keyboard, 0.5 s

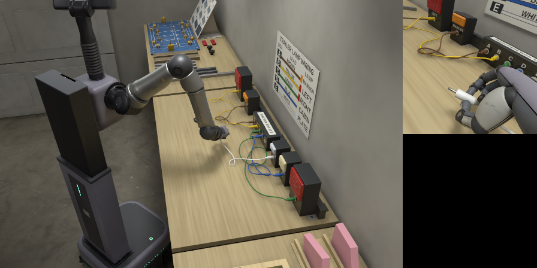R 37 979 1333, -21 84 50, 86 -8 50, 1, tips 14 28 90, 16 47 91, 5 37 55, -9 34 49. Base. Camera 1845, -2 59 81, 100 4 0

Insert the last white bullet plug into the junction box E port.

> d48 r28 s19 i2 e32 l11 x1 thumb 1 8 -6 index 1 -6 -6 middle 0 1 -3 ring 0 1 -2
